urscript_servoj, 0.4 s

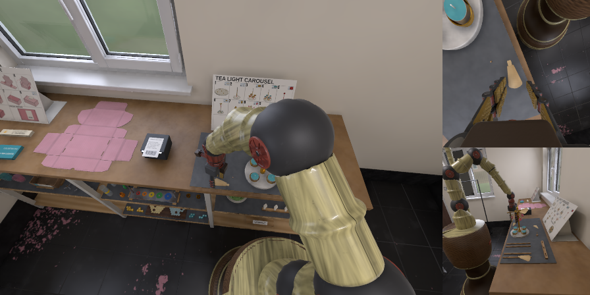R joints -29 2 48 98 0 32 145, 438 225 42, 0 0 -100, -90 44 0, 49. Torso joints 185. Base. Camera 47 196 865, 57 1 -82, 2 -100 0
servoj([-0.5029, 0.0332, 0.8464, 1.7031, 0.0008, 0.5509, 2.5292])
rq_move(160)
set_torso([0.185])
set_base([0.000, 0.000, 0.0000])

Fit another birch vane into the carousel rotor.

servoj([-0.4977, 0.0593, 0.8611, 1.6919, 0.0018, 0.5220, 2.5239])
rq_move(237)
set_base([0.000, 0.000, -0.0001])
